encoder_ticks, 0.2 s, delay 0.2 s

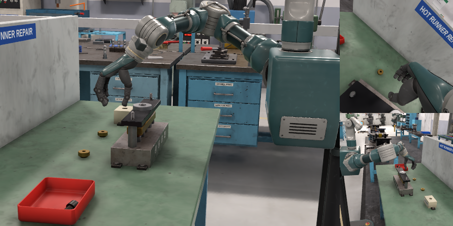R joints 120 43 -109 115 77 -68 70, 532 -68 155, -2 1 -100, 99 11 -2, 40, tips 15 19 125, 21 73 125, 4 75 125, -12 75 122, -27 77 109. Torso joints 574. Base. Camera 172 1201 450, 15 -96 -24, -99 -16 2
3415,2534,812,3355,2926,1280,2847,40,15,19,125,21,73,125,4,75,125,-12,75,122,-27,77,109,574,0,0,2048

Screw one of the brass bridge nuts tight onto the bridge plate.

3304,2437,791,3206,2876,1408,2750,34,15,20,124,21,74,125,4,73,125,-12,74,122,-27,76,109,573,0,0,2048
